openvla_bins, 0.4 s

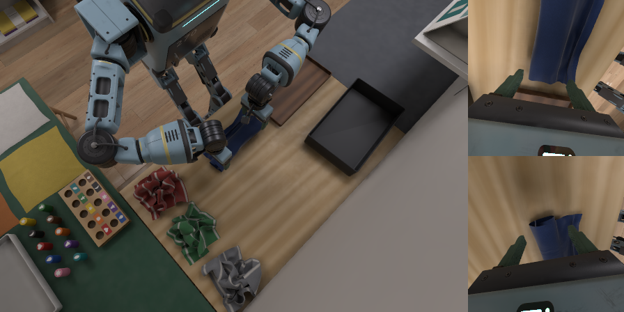R -61 8 997, 0 33 94, -73 -65 23, 84. L 78 -144 1050, -2 33 95, -72 -66 21, 86. Base. Camera 1004, 0 -33 -94

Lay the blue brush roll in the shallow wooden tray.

129 137 153 128 128 128 196 128 137 153 128 128 128 199 128 128 128
